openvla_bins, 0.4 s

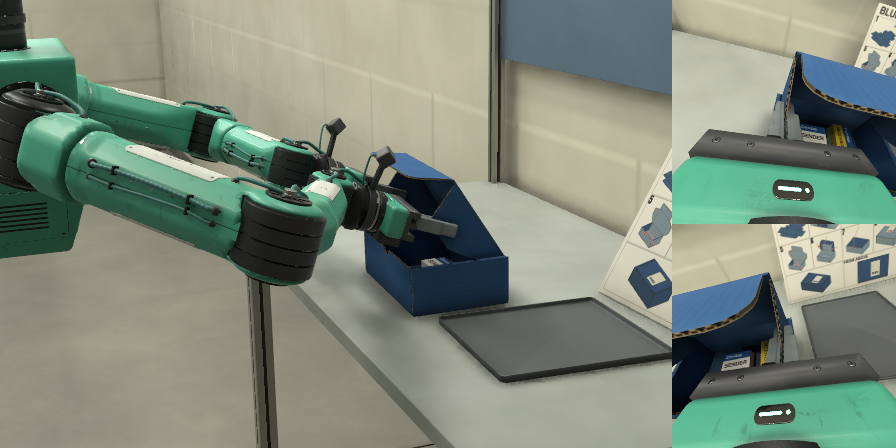R 178 7 1702, 92 21 31, 25 27 -93, 2. L 111 -53 1907, 90 20 37, 33 21 -92, 2. Base. Camera 602, -3 -96 -27

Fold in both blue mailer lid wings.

122 138 127 131 126 100 0 121 138 131 142 143 108 56 128 128 128
